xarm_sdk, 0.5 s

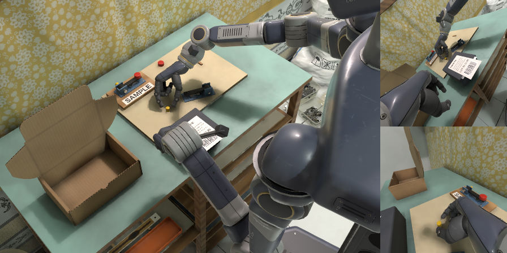R 584 -114 34, -32 56 -77, 87 50 0, 12, tips 15 28 124, 15 66 126, 6 44 74, -9 40 66, -21 39 60. L 402 90 125, 0 0 -100, -77 63 0, 10, tips 15 -29 124, 15 -65 126, 6 -43 74, -10 -40 66, -21 -39 60. Base. Camera -3 617 1056, 36 -52 -77, -84 -54 -3
right.set_servo_cartesian([584.4, -113.7, 34.5, 179.9, -40.0, 120.2])
right.set_gripper_position(105)
right.move_thumb(15.1, 28.0, 124.0)
right.move_index(15.4, 66.2, 125.7)
right.move_middle(6.2, 43.5, 74.2)
right.move_ring(-9.4, 40.5, 66.0)
right.move_little(-20.9, 38.7, 59.6)
left.set_servo_cartesian([402.2, 89.9, 125.0, -180.0, -0.2, -129.2])
left.set_gripper_position(92)
left.move_thumb(15.2, -28.7, 124.0)
left.move_index(15.5, -64.7, 125.5)
left.move_middle(6.2, -43.4, 74.4)
left.move_ring(-9.8, -40.3, 66.4)
left.move_little(-21.4, -39.0, 60.0)
base.move(0.0, 0.0, 0.0)

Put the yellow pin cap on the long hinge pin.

right.set_servo_cartesian([580.9, -107.1, 28.3, 179.9, -39.9, 120.1])
right.set_gripper_position(70)
right.move_thumb(15.1, 32.0, 125.0)
right.move_index(15.4, 60.2, 125.7)
right.move_middle(6.1, 43.5, 74.3)
right.move_ring(-9.5, 40.6, 66.0)
right.move_little(-20.7, 38.6, 59.6)
left.set_servo_cartesian([402.2, 90.0, 125.0, -179.9, -0.2, -129.2])
left.set_gripper_position(93)
left.move_thumb(15.4, -28.6, 124.0)
left.move_index(15.3, -64.4, 125.5)
left.move_middle(6.1, -43.5, 74.5)
left.move_little(-21.1, -39.0, 60.0)
